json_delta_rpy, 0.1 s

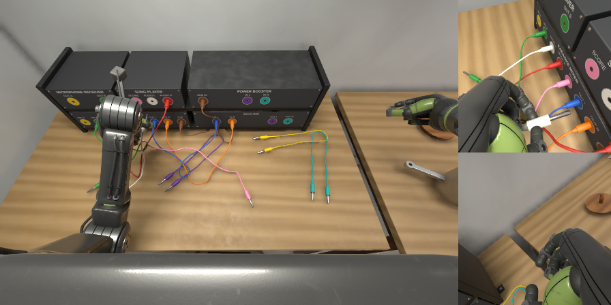R 464 -429 261, 54 52 -67, 56 -81 -18, 14, tips 17 27 106, 17 68 108, 6 44 74, -10 40 66, -22 39 59. L 473 261 159, 50 -29 -82, 0 -94 34, 2, tips 18 -33 107, 19 -55 108, 6 -45 62, -10 -44 56, -22 -42 50. Base. Head 0 58. Camera 90 -2 640, 52 0 -85, 0 -100 0

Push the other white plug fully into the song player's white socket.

{"left": {"position": {"x": 3.6, "y": 0.0, "z": 0.2}, "rotation": {"roll": -0.4, "pitch": 0.5, "yaw": 0.0}, "grip": 0.00}}
